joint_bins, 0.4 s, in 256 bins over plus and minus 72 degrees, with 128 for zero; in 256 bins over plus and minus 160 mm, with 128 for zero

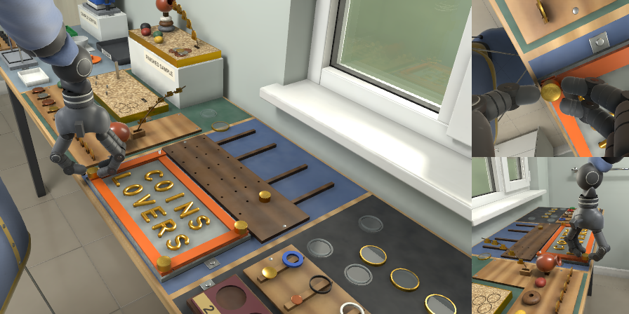R joints 151 0 -103 131 -36 35 -132, 331 182 19, 0 0 -100, 100 7 0, 24, tips 0 -24 159, 15 22 160, -15 23 160. Torso joints 340. Base. Camera 596 -680 623, 6 83 -55, 100 -6 2

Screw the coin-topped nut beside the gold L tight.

129 128 128 128 129 128 124 41 128 128 128 128 128 128 128 128 128 128 128 128 128
